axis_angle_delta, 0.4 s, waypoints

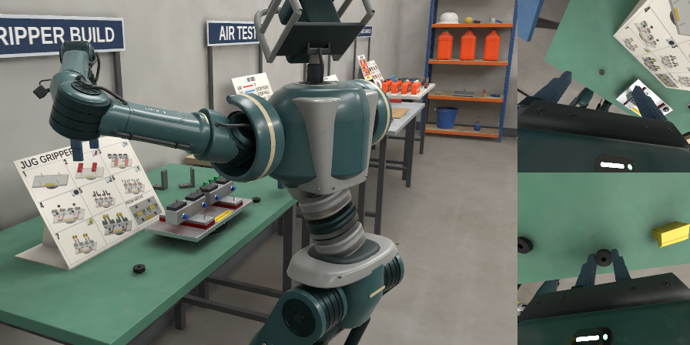R 493 -425 32, 0 2 -100, 38 -92 -2, 28. L 381 383 316, 0 0 -100, 71 -71 0, 110. Base. Camera -687 928 578, 67 -69 -27, -72 -69 0

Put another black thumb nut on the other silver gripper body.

right position: -5.1 6.5 2.9; rotation: 0.00 -0.01 1.00 30.9; gripper: 0.0
left position: 0.0 0.0 0.0
base: 0.0 0.0 0.0
